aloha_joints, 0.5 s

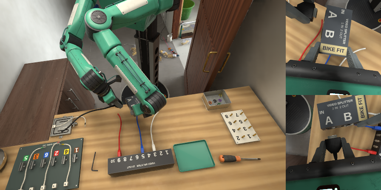R joints 63 -7 -69 64 -108 89 -83, 565 202 185, -20 28 -94, 54 83 13, 39. L joints 93 -23 119 95 -88 -92 -19, 548 312 168, -12 -49 -87, -81 55 -19, 65. Torso joints 805. Camera 850 552 830, -49 -33 -81, -48 87 -6
[1.626, -0.402, 2.082, 1.665, -1.534, -1.600, -0.330, 0.59, 1.095, -0.131, -1.196, 1.121, -1.886, 1.549, -1.451, 0.35, 0.805]

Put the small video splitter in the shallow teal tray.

[1.627, -0.401, 2.082, 1.664, -1.536, -1.603, -0.330, 0.50, 1.077, -0.141, -1.202, 1.112, -1.877, 1.544, -1.447, 0.26, 0.805]
